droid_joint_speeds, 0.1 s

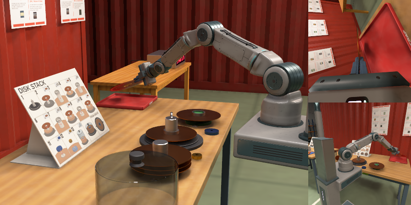R joints 20 62 -3 63 -19 -9 111, 862 -311 132, 84 -30 -45, -42 16 -89, 2. Torso joints 570. Base. Camera -233 1544 547, 46 -86 -24, -88 -47 0

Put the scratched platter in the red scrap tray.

[-0.11, 0.15, -0.13, -0.02, 0.17, -0.12, -0.03, 1.00, 0.000, 0.000, 0.000, 0.00]
